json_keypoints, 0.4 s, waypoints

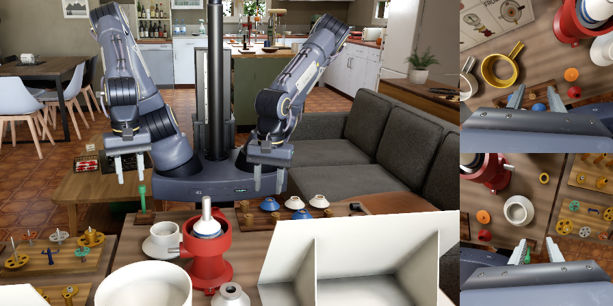R 362 -260 203, 0 0 -100, 27 -96 0, 40. L 407 95 173, 0 -1 -100, -43 -90 1, 45. Base. Camera 1280 -121 614, -93 12 -36, 13 99 0
{"right": {"points": [362.6, -260.3, 322.9, 353.9, -231.0, 203.0, 370.2, -289.2, 202.8]}, "left": {"points": [406.9, 96.1, 293.5, 392.9, 65.6, 173.8, 421.1, 124.3, 173.2]}, "base": [0.0, 0.0, 0.000]}

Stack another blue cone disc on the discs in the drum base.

{"right": {"points": [362.4, -259.9, 323.0, 353.8, -230.7, 203.1, 370.1, -288.9, 203.0]}, "left": {"points": [327.4, 216.8, 220.0, 313.6, 187.0, 100.0, 340.9, 246.1, 99.9]}, "base": [0.2, 0.1, 0.000]}
